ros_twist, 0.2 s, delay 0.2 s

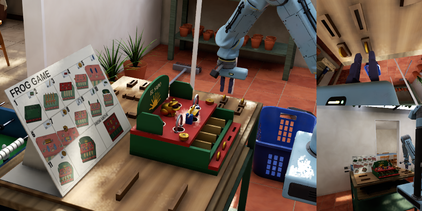R 471 -166 68, 0 0 -100, 100 -1 0, 18. Camera 147 1438 730, 31 -85 -42, -93 -36 5

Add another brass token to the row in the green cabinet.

twist: {linear: {x: -0.003, y: -0.001, z: -0.046}, angular: {x: 0.00, y: 0.00, z: 0.00}}
gripper: {position: 0.018}
